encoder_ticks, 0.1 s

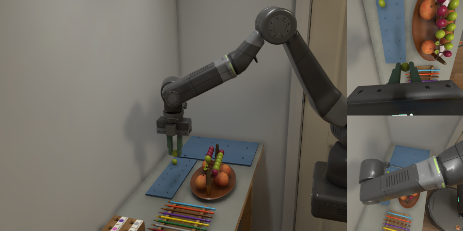R joints -21 45 70 0 65 107, 622 148 156, 1 0 -100, -100 -7 -1, 20. Torso joints 457. Camera 183 1209 703, 36 -87 -34, -93 -37 -5
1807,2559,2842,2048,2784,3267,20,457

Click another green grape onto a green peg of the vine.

1812,2492,2964,2044,2734,3247,0,457
